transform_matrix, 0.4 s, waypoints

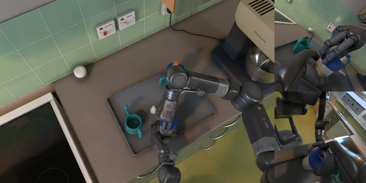R 449 -216 123, 0 0 -100, -34 94 0, 68, tips 14 9 125, 24 93 127, 6 91 125, -10 43 56, -22 42 51. L 448 -207 61, 16 -94 -31, -98 -17 0, 58, tips 15 -8 124, 24 -81 126, 7 -82 125, -10 -43 56, -22 -42 51. Base. Camera 296 130 1137, 31 -32 -90, -77 -64 -3
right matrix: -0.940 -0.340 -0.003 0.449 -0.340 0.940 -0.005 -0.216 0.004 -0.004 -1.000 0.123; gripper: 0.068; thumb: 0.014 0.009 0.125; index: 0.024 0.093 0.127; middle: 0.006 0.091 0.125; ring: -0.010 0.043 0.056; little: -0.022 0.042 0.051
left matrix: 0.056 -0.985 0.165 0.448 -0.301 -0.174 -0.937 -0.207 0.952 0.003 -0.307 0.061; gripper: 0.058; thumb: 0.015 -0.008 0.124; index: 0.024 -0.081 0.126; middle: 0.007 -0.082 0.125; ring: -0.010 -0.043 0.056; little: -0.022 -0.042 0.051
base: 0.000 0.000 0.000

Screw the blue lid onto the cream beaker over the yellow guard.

right matrix: -0.934 0.357 -0.001 0.447 0.357 0.934 0.001 -0.216 0.001 0.001 -1.000 0.122; gripper: 0.053; thumb: 0.016 0.039 0.120; index: 0.023 0.085 0.128; middle: 0.006 0.071 0.122; ring: -0.011 0.042 0.056; little: -0.021 0.041 0.052
left matrix: 0.053 -0.985 0.165 0.447 -0.302 -0.173 -0.937 -0.208 0.952 0.000 -0.306 0.061; gripper: 0.044; thumb: 0.018 -0.049 0.115; index: 0.021 -0.059 0.121; middle: 0.006 -0.062 0.120; ring: -0.011 -0.043 0.056; little: -0.021 -0.041 0.051
